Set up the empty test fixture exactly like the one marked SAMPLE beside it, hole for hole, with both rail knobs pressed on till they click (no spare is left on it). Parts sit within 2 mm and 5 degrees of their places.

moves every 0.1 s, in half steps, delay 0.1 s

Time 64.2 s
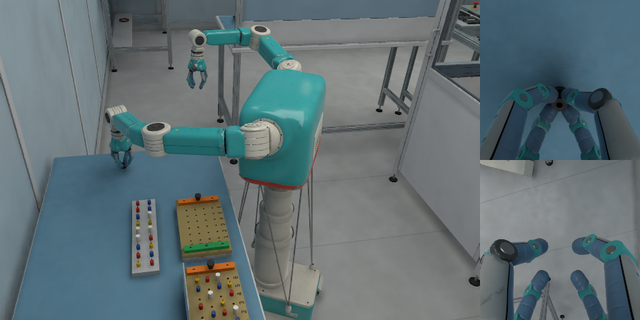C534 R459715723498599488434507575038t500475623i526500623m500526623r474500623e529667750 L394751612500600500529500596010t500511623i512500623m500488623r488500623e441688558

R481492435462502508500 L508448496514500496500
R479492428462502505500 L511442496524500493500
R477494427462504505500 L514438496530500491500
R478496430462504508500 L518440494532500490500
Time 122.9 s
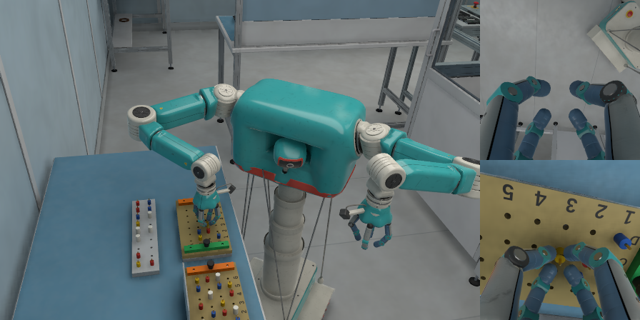C534 R482743525501600499462499407018t500485624i515500624m500516623r485500624e426680571 L590699459500600500411500545032t500522623i522500623m500477624r477500623e655664484

R441474439
R432486428
R427494425
R427496425
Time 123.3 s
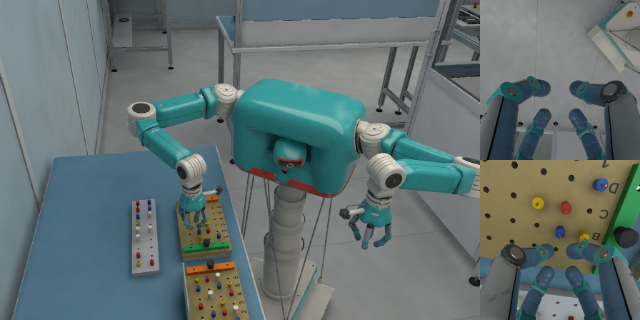C534 R472738514501600499462499407021t500483623i518500623m500517623r482500623e427678571 L590699459500600500411500545032t500522623i522500623m500477624r477500623e655664484

R427496425e522500467
R429496423e528498463
R430498427500500503500
R438502436
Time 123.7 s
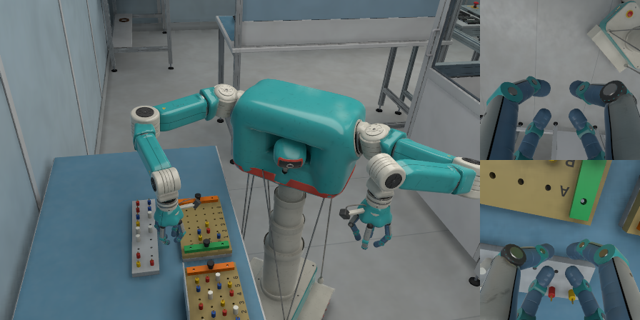C534 R455738495502600499462500407021t500483623i518500623m500517623r482500623e431678565 L590699459500600500411500545032t500522623i522500623m500477624r477500623e655664484

R454510452
R470512470
R485508487
hold
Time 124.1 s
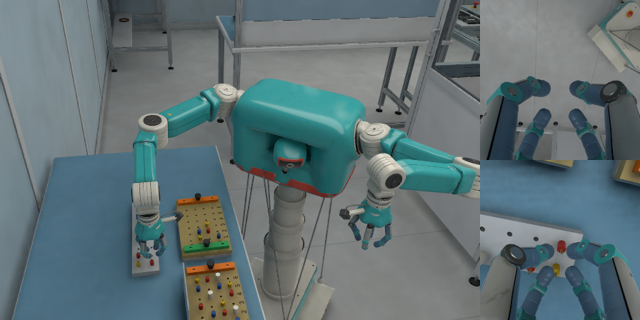C534 R444740485501600500462500407021t500483623i518500623m500517623r482500623e438681557 L590699458500600500411500545032t500522623i522500623m500477624r477500623e655664484

hold
hold
R502514501
R502532501
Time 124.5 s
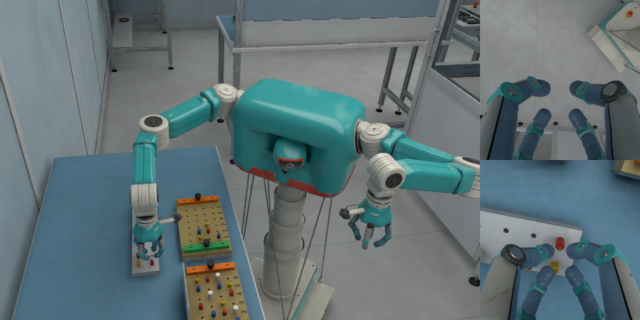C534 R443741484500600500462500407021t500483623i518500623m500517623r482500623e439681557 L590699459500600500411500545032t500522623i522500623m500477624r477500623e655664484

R502536501
R502528501
R502518501
R500512503
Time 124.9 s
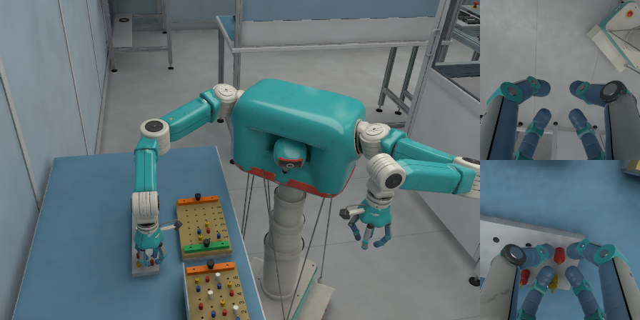C534 R443748484500600500462500407021t500483623i518500623m500517623r482500623e439685556 L590699459500600500411500545032t500522623i522500623m500477624r477500623e655664484

hold
hold
Rt500505500i496500501m500497501r505500500
Rt500506500m500496501
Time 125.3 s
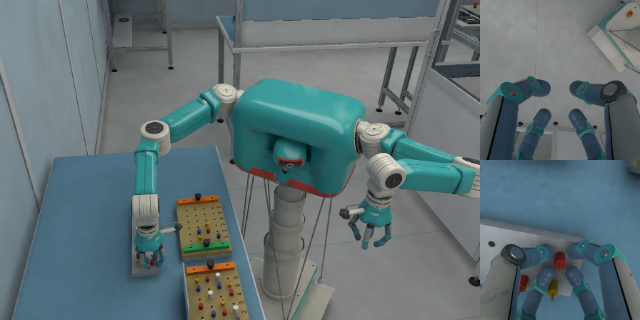C534 R443750484500600500462500407021t500483623i518500623m500517623r482500623e439686556 L590699459500600500411500545032t500522623i522500623m500477624r477500623e655664484

Rt500506500i495500500m500495500r506500500
Rt500506499i493500499m500494499r506500499
Rt500506499i494500499m500494499r506500499
Rt500501500i494500500m500499500r506500500
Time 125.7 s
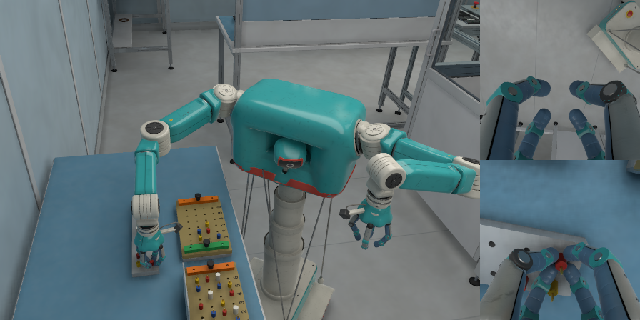C534 R443750484500600500462500407010t500489624i513500623m500513624r488500623e439686556 L590699459500600500411500545032t500522623i522500623m500477624r477500623e655664484

Rt500503498i496500498m500495497r504500498
Rt500504497i495500496m500493496r505500496
Ri495500496m500494497r505500496
hold
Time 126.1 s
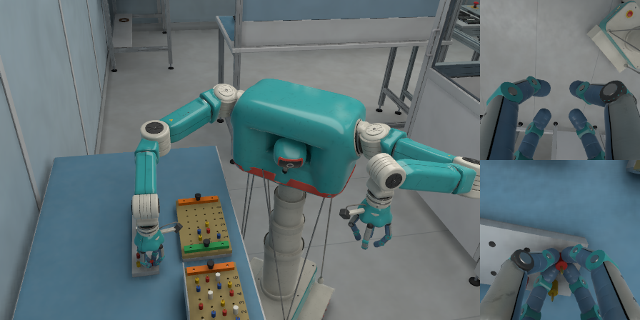C534 R443750484500600499462500407009t500490624i511500624m500512623r490500624e439686556 L590699459500600500411500545032t500522623i522500623m500477624r477500623e655664484

R502496501
hold
hold
R502480501
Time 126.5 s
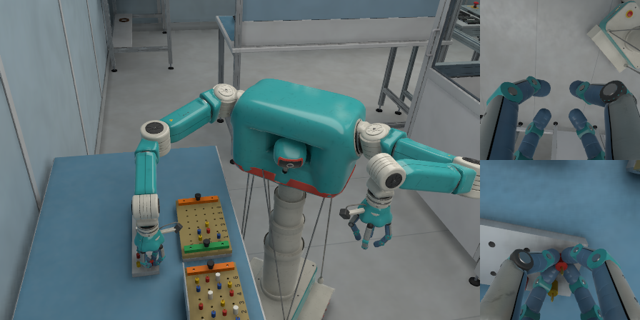C534 R443750484500600500462500407008t500490623i511500623m500512623r490500623e439686556 L590699459500600500411500545032t500522623i522500623m500477624r477500623e655664484

R503462505
R515452526
R532452549e460464539
R544466572
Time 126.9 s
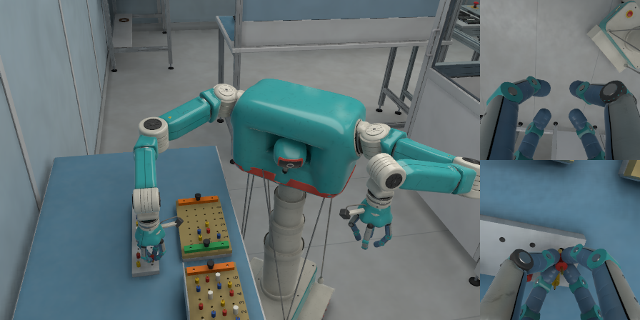C534 R444745485500600499462500407008t500490623i511500623m500512623r490500623e437683558 L590699458500600500411500545032t500522623i522500623m500477624r477500623e655664484

R554484586501500498500
R557496591
R557498591
R554496586
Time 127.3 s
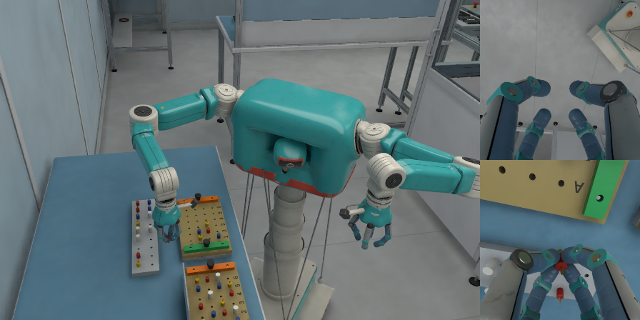C534 R454740500500600499463499407008t500490623i511500623m500512623r490500623e427679570 L590699459500600500411500545032t500522623i522500623m500477624r477500623e655664484

R550498580
R540500561e488494521
R527504543e493494515
R513500521 Le498500499
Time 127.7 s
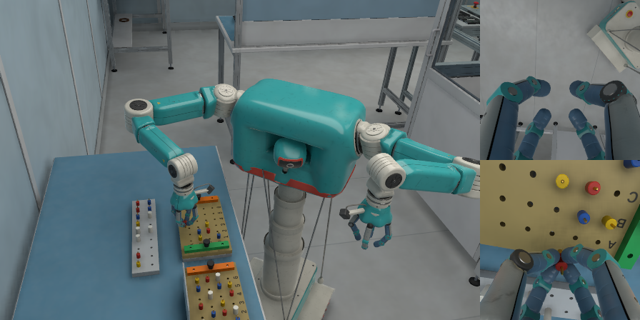C534 R466740519500600499463499407008t500490623i511500623m500512623r490500623e423678577 L590699459500600500411500545032t500522623i522500623m500477624r477500623e655665484

R505496507
hold
hold
R500504503496500499500
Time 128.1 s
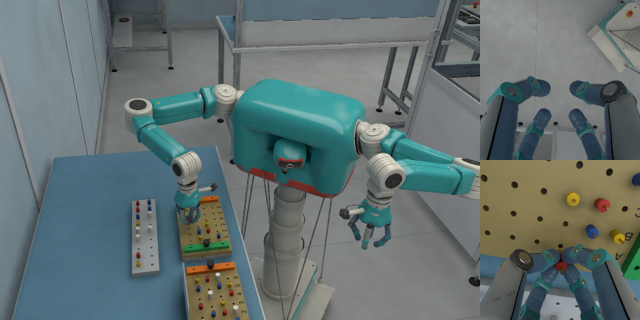C534 R468741522501600500462500407008t500490623i511500623m500512623r490500623e422678578 L590699459500600500411500545032t500522623i522500623m500477624r477500623e655665484

R500510503490500500500
R500512503
R500510500
R502512501
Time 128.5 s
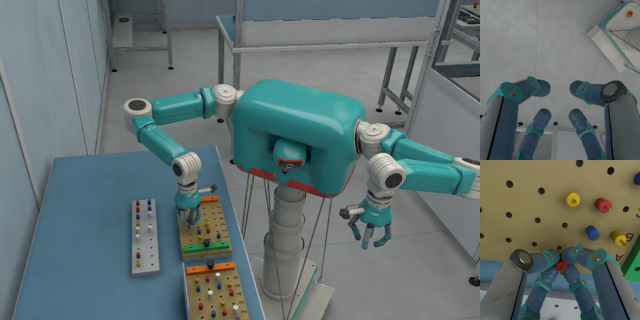C534 R468743522501600495462496407008t500490623i511500623m500512623r490500623e422679580 L590699459500600500411500545032t500522623i522500623m500477624r477500623e655665484

R502512501
R502510501
R500508500
hold
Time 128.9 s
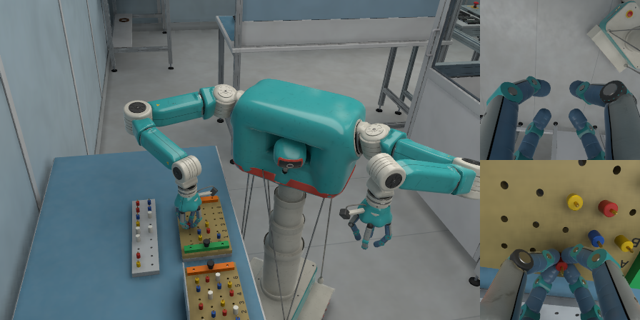C534 R468746522501600495462496407008t500490623i511500623m500512623r490500623e422681580 L590699459500600500411500545032t500522623i522500623m500477624r477500623e655665484

hold
hold
R502498501t500502499i498500499m500497499r502500499
Rt500501500i499500500m500499500r501500500
Rt500498500i502500500m500502500r499500500
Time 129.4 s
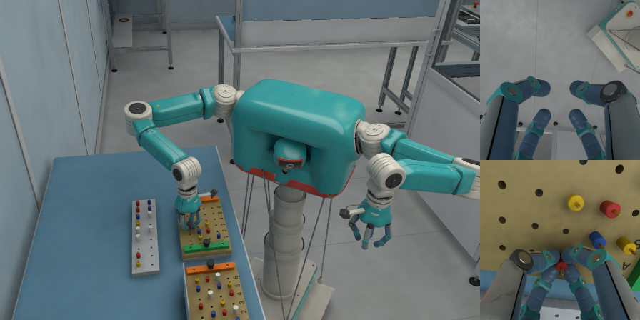C534 R468747522501600495462496407008t500490623i512500623m500512623r489500623e422682580 L590699459500600500411500545032t500522623i522500623m500477624r477500623e655665484

R500492500t500497500i503500500m500503500r497500500
R500478500t500496500i504500500m500504500r496500500
R497462497t500495500i505500500m500505500r495500500
R475458480t500496500i503500500m500503500e501474498
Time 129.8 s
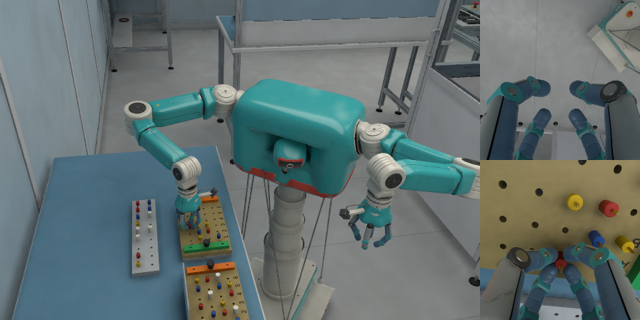C534 R468746522501600495462496407013t500488623i514500623m500514623r488500623e422681580 L590699459500600500411500545032t500522623i522500623m500477624r477500623e655665484

R447466457502500501500t500497500i502500500r497500500e504480493
R430480440503500500500e508492484
R421490432503500500500e513502475
R418492430502500501500e517502470
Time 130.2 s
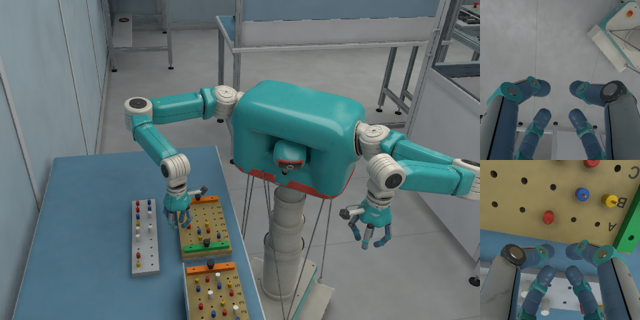C534 R458739514501600497462497407021t500483623i517500623m500517623r483500623e422677578 L590699459500600500411500545032t500522623i522500623m500477624r477500623e655666484

R421498432502500501500
R425500433502500501500
R429502439502500501500
R444504454502500501500
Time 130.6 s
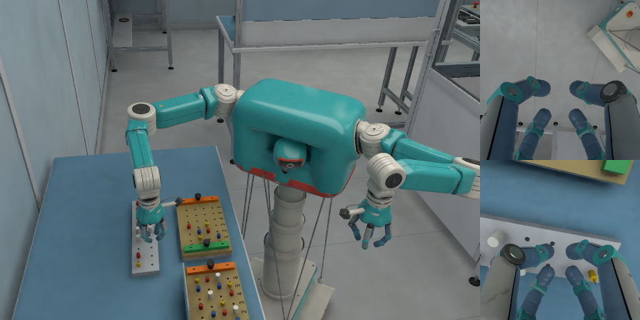C534 R443739500501600498462499407022t500482623i517500623m500517623r483500623e427679570 L590699459500600500411500545032t500522623i522500623m500477624r477500623e655665484

R463506470
R483504486
R495500496
hold
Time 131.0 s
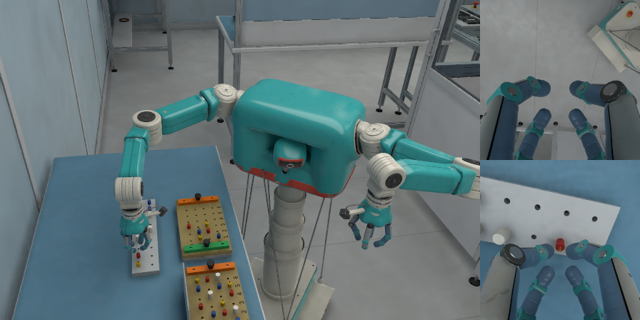C534 R432741491501600500462500407022t500482623i517500623m500517623r483500623e432681564 L590699459500600500411500545032t500522623i522500623m500477624r477500623e655665484

hold
R502514501
R502532501
R500534503
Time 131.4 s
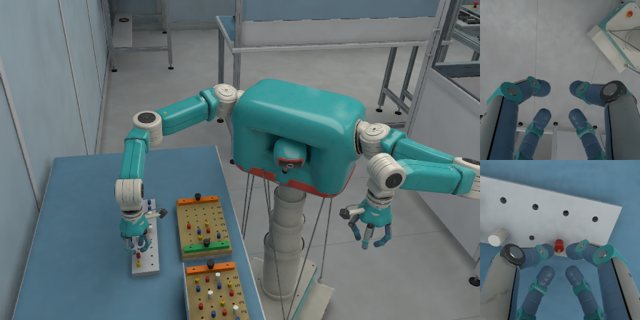C534 R432742491501600499462500407022t500482623i517500623m500517623r483500623e432682563 L590699459500600500411500545032t500522623i522500623m500477624r477500623e655665484

R500526503
R502518501
R502512501
hold
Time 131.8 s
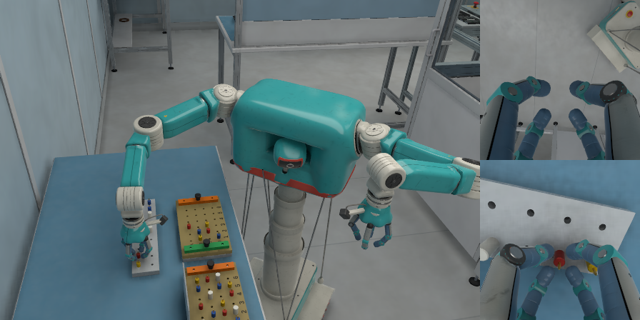C534 R432749491501600499462500407022t500482623i517500623m500517623r483500623e433685563 L590699459500600500411500545032t500522623i522500623m500477624r477500623e655665484

hold
R502496501t500505500i496500500m500495500r504500500
Ri495500500m500494500r505500500
Rt500505500i495500500m500494500r505500500
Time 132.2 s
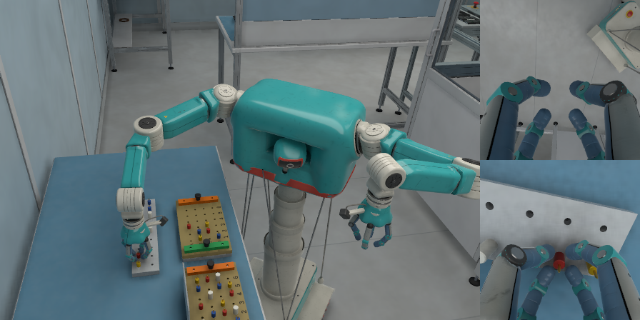C534 R432750491501600499462500407017t500485623i516500623m500516624r484500623e433686563 L590699459500600500411500545032t500522623i522500623m500477624r477500623e655665484

Rt500505500i495500500m500494500r505500500
Rt500505500i495500500m500494500r505500500
Rt500500499i495500500m500498499r506500500
Rt500502499i498500499m500496498r503500499
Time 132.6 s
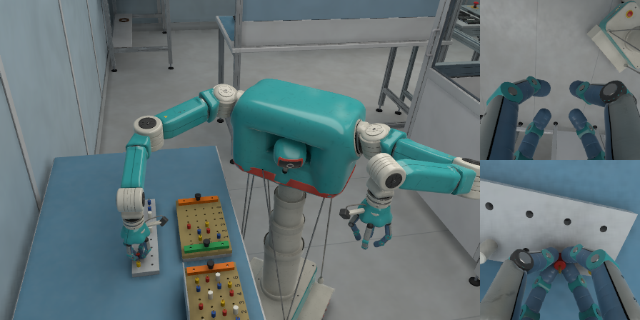C534 R432750491501600499462500407009t500489624i512500624m500511625r488500624e433686563 L590699459500600500411500545032t500522623i522500623m500477624r477500623e655665484

Rt500506497i494500497m500492496r507500496
Rr506500496
hold
Rt500505498i494500497
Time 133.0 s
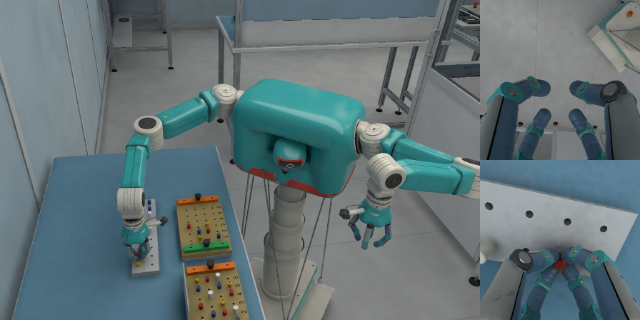C534 R432750491501600499462500407008t500489624i511500624m500511624r489500624e433686563 L590699459500600500411500545032t500522623i522500623m500477624r477500623e655665484

R499494502
R499480502
R503462503
R514446511e488466511
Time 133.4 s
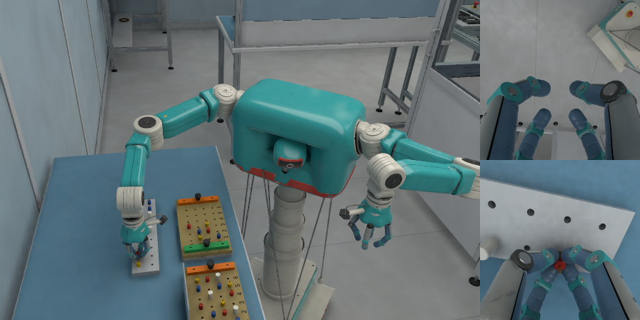C534 R432748491501600499462500407008t500489624i511500624m500511624r489500624e433685563 L590699459500600500411500545032t500522623i522500623m500477624r477500623e655665484

R528440523
R551450539
R571470556
R579488562
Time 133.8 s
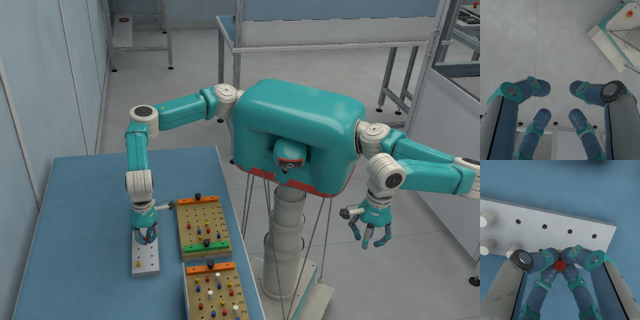C534 R440737497500600499462499407008t500489624i511500624m500511624r489500624e429679568 L590699459500600500411500545032t500522623i522500623m500477624r477500623e655665484

R580496563
R581496562e487490523
R581496562e490486518
R581496562
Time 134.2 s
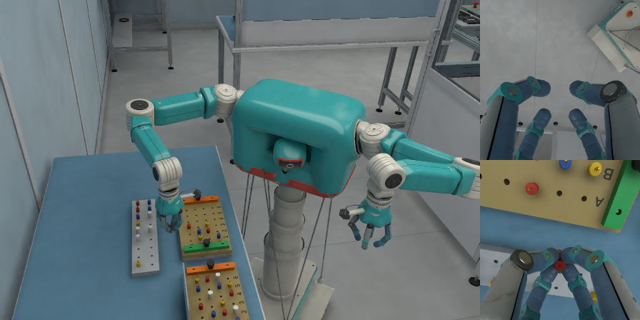C534 R458737510500600499462499407008t500489624i511500624m500511624r489500624e424677574 L590699459500600500411500545032t500522623i522500623m500477624r477500623e655665484

R581496562
R579498562
R579498562
R575500559
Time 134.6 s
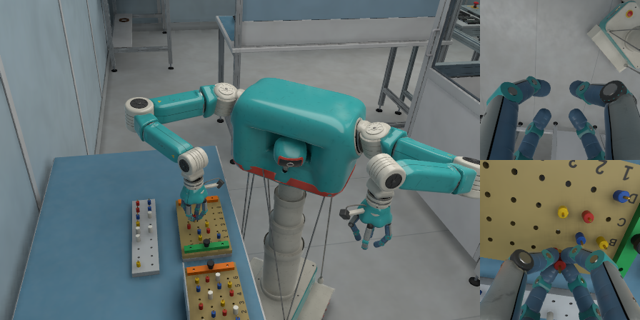C534 R475737523500600499462499407008t500489624i511500624m500511624r489500624e424676575 L590699459500600500411500545032t500522623i522500623m500477624r477500623e655664484

R566506552
R549514538
R531518523
R514510511
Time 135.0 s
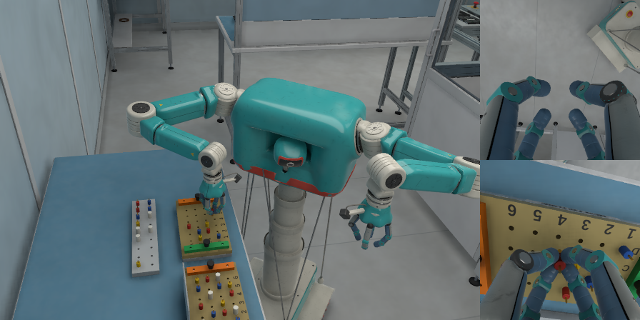C534 R487740533500600499462499407008t500489624i511500624m500511624r489500624e426678572 L590699459500600500411500545032t500522623i522500623m500477624r477500623e655664484

R505500504
hold
hold
R500502500
R502510501
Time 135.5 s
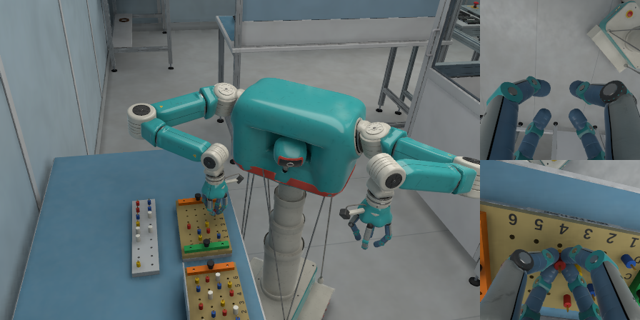C534 R488741533501600499462500407008t500489624i511500624m500511624r489500624e427679571 L590699459500600500411500545032t500522623i522500623m500477624r477500623e656664484

R502512501
R502512501
R502512501
R502512501
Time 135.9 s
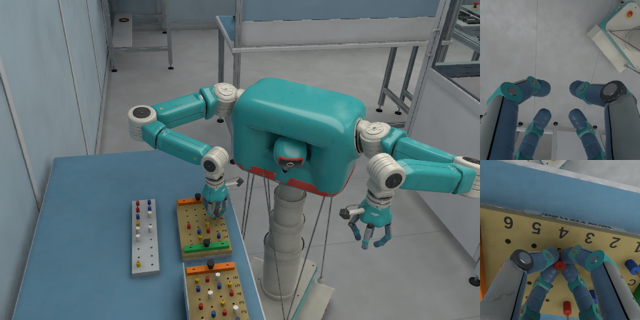C534 R489744533501600499462500407008t500489624i511500624m500511624r489500624e427681571 L590699459500600500411500545032t500522623i522500623m500477624r477500623e656664484

R500510503
R500508503
hold
R500498500
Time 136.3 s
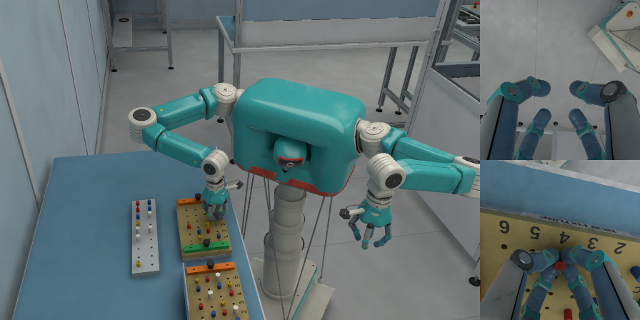C534 R489747533501600499462500407008t500489624i511500624m500511624r489500624e427683571 L590699459500600500411500545032t500522623i522500623m500477624r477500623e656664484

hold
hold
R502498501t500504499i495500498m500495498r505500498
Rt500501499i498500499m500498499r502500499
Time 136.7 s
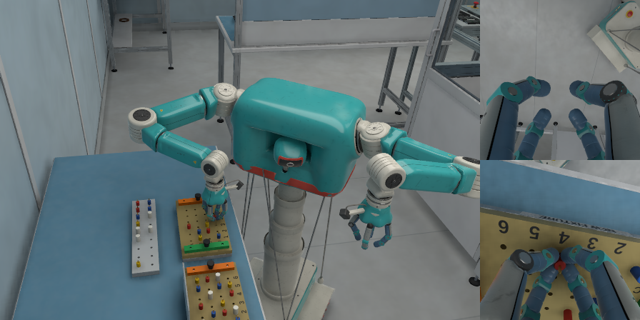C534 R489747533501600499462500407008t500489624i511500624m500511624r489500624e427683571 L590699459500600500411500545032t500522623i522500623m500477624r477500623e656664484

Rt500499500i501500500m500501500r499500500
R500492500t500498500i502500500m500502500r498500500
R500478500t500497500i504500500m500503500r497500500
R496464502t500496500i505500500m500504500r496500500
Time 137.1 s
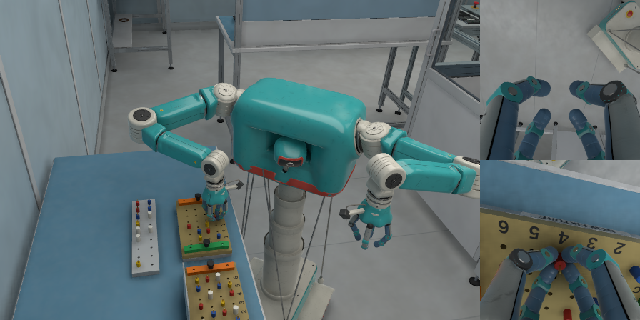C534 R489746533501600500462500407012t500487624i512500624m500512624r487500624e427683571 L590699459500600500411500545032t500522623i522500623m500477624r477500623e656664484

R477454499t500495499i506500499m500506499r495500499
R450452495
R424468492i502500500m500503499
R407484491r499500500
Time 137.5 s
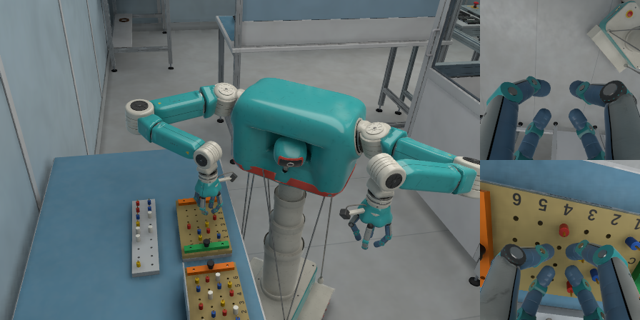C534 R481737532501600499462499407022t500482623i518500623m500517623r483500623e424677575 L590699459500600500411500545032t500522623i522500623m500477624r477500623e656664484

R398494489
R395496489
R398496489
R400498490
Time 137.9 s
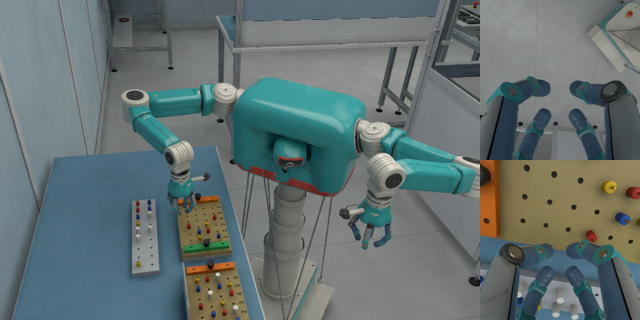C534 R459737530501600499462500407023t500482623i518500623m500518623r482500623e418675588 L590699459500600500411500545032t500522623i522500623m500477624r477500623e656664484

R398498489
R398498489e494492529
R404500491e496494517
R414504491e498500509
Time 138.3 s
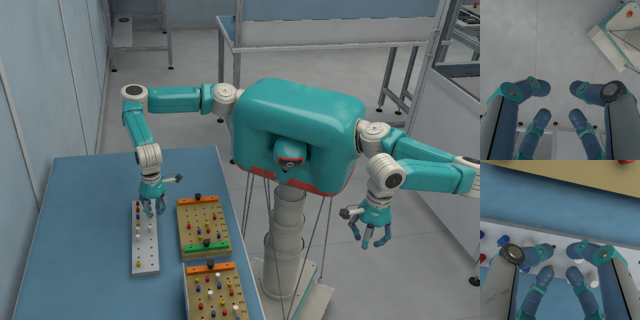C534 R437737527501600499462500407023t500482623i518500623m500518623r482500623e416674596 L590699459500600500411500545032t500522623i522500623m500477624r477500623e656664484

R437514495
R464518496
R486512499
hold
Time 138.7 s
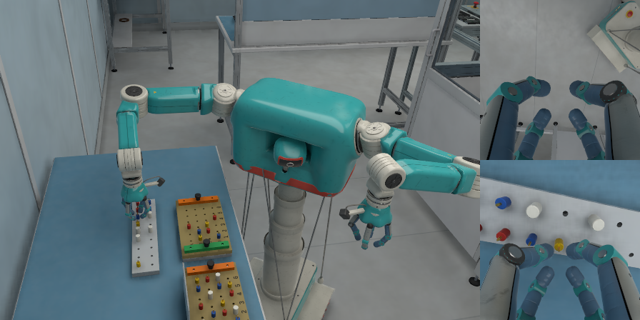C534 R425741526501600499462500407023t500482623i518500623m500518623r482500623e416675598 L590699459500600500411500545032t500522623i522500623m500477624r477500623e656664484

hold
hold
hold
R499512502
R500530503
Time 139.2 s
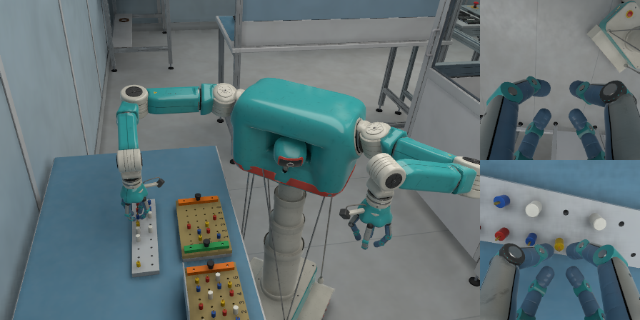C534 R425741526500600499462499407023t500482623i518500623m500518623r482500623e416675597 L590699459500600500411500545032t500522623i522500623m500477624r477500623e656664484

R502534501
R502528501
R502518501
R500510503
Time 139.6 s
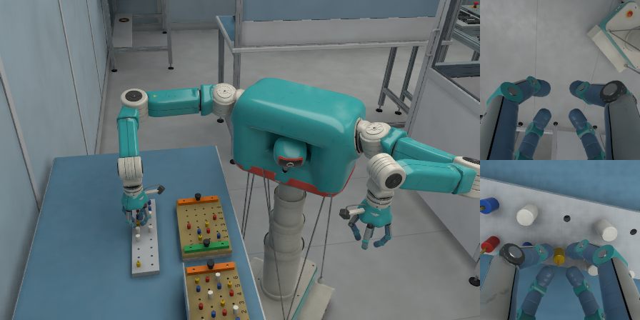C534 R425748526500600499462500407023t500482623i518500623m500518623r482500623e416679597 L590699459500600500411500545032t500522623i522500623m500477624r477500623e656664484

R500504503
hold
hold
Rt500504500i495500500m500496500r504500500
Rt500505500m500495500
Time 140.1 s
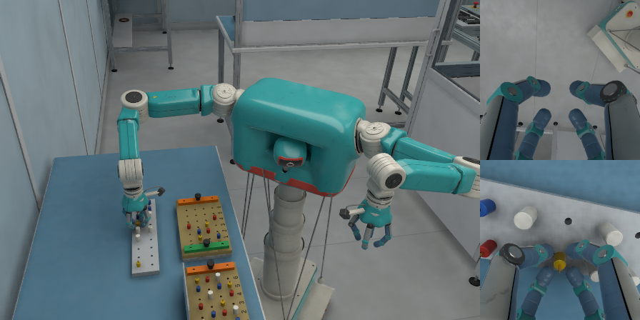C534 R425750526500600499462500407023t500482623i518500623m500518623r482500623e416680597 L590699459500600500411500545032t500522623i522500623m500477624r477500623e655664484

Rt500505500i494500500m500495500r505500500
Rt500505500i494500500m500495500r505500500
Rt500505500i494500500m500495500r505500500
Rt500505500i494500499m500495500r505500500
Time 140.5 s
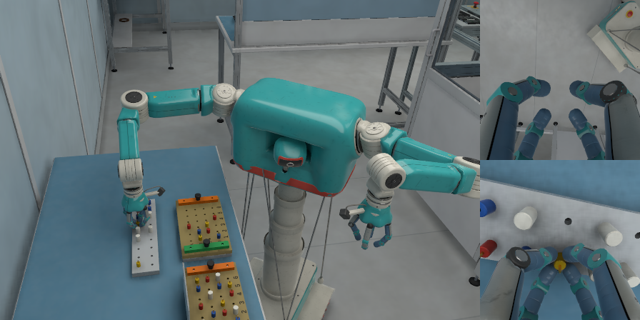C534 R425750526500600499462500407013t500487623i513500624m500514623r486500623e416680597 L590699459500600500411500545032t500522623i522500623m500477624r477500623e655664484

Rt500502499i496500498m500498499r502500499
Rt500504497i493500495m500494496r506500496
Ri493500496
Rm500495497r505500497
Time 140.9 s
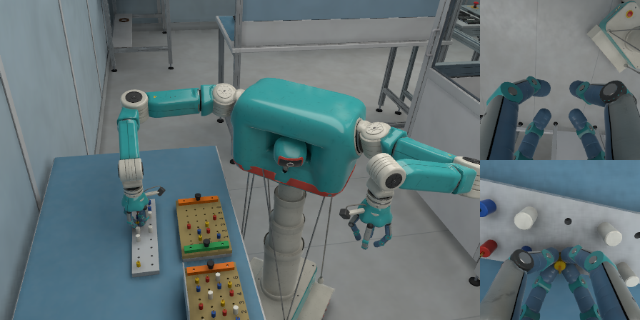C534 R425750526500600499462499407009t500489624i510500624m500511623r488500623e416679597 L590699459500600500411500545032t500522623i522500623m500477624r477500623e656664484

hold
R502494501
R500480500
R504464501
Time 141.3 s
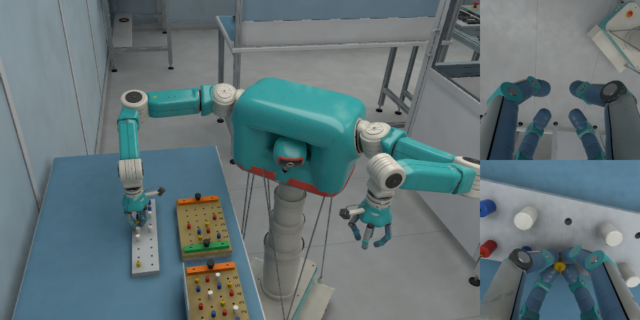C534 R425750526500600499462500407008t500489623i510500623m500511623r489500623e416679597 L590699459500600500411500545032t500522623i522500623m500477624r477500623e656664484

R525454508
R550452512
R574464520
R592480524
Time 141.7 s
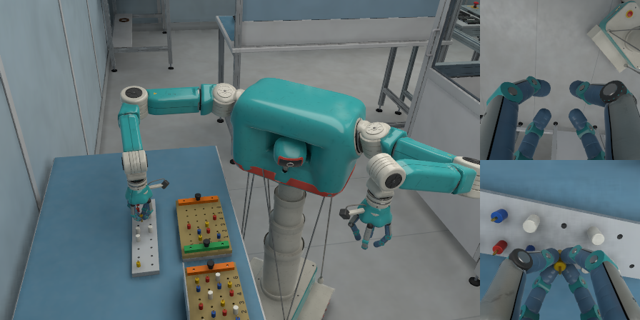C534 R428743527500600499462499407008t500489623i510500623m500511623r489500623e416676598 L590699459500600500411500545032t500522623i522500623m500477624r477500623e655664484

R598490526
R597496523e505496478
R599498524
R599496524
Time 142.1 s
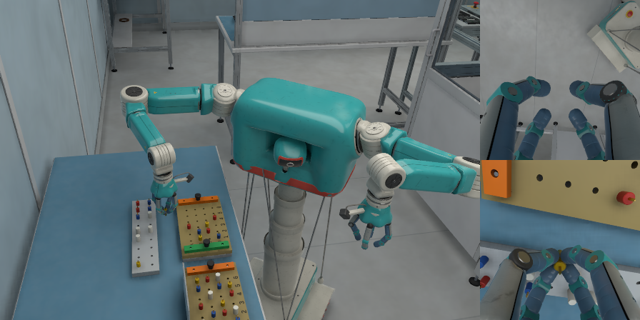C534 R448739532500600499462499407008t500489623i510500623m500511623r489500623e416675596 L590699459500600500411500545032t500522623i522500623m500477624r477500623e655664484

R599496524
R599496524
R592498524
R583498522
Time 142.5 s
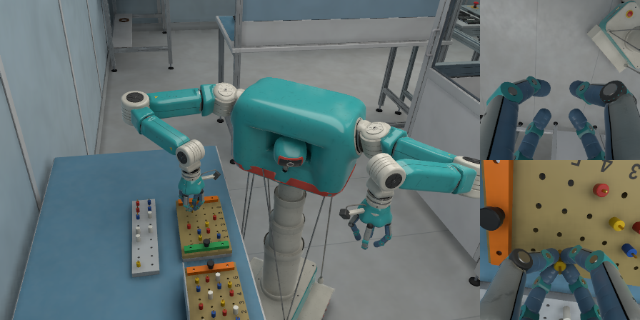C534 R469740537500600499462499407008t500489623i510500623m500511623r489500623e419676586 L590699459500600500411500545032t500522623i522500623m500477624r477500623e656664484

R564500516
R542502512
R522500508
hold
